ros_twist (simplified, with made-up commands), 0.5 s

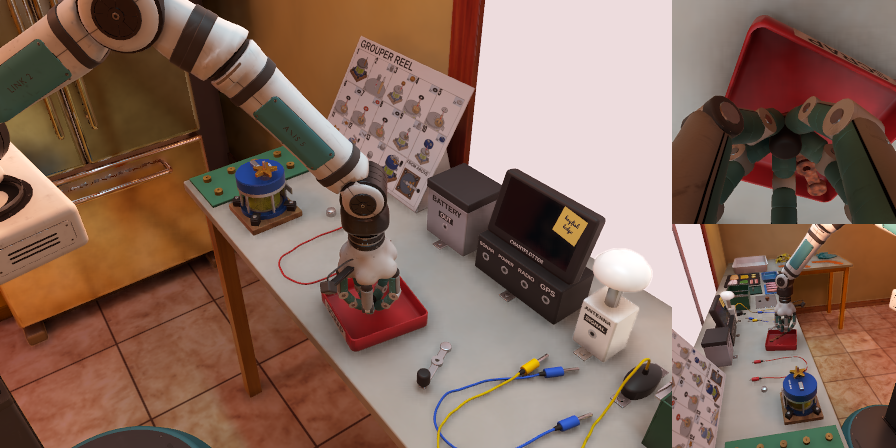R 507 -396 63, 6 2 -100, 75 66 6, 15, tips 0 -14 145, 14 -4 145, 9 14 147, -9 13 146, -14 -4 146. Camera -23 -933 810, 52 61 -60, 73 -68 -5

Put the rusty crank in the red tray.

twist: {linear: {x: 0.000, y: -0.001, z: -0.057}, angular: {x: 0.00, y: -0.01, z: -0.01}}
gripper: {position: 0.003}
thumb: {thumb_x: 0.000, thumb_y: -0.060, thumb_z: 0.044}
index: {index_x: 0.078, index_y: -0.026, index_z: 0.078}
middle: {middle_x: 0.050, middle_y: 0.076, middle_z: 0.090}
ring: {ring_x: -0.052, ring_y: 0.072, ring_z: 0.090}
little: {little_x: -0.081, little_y: -0.026, little_z: 0.082}
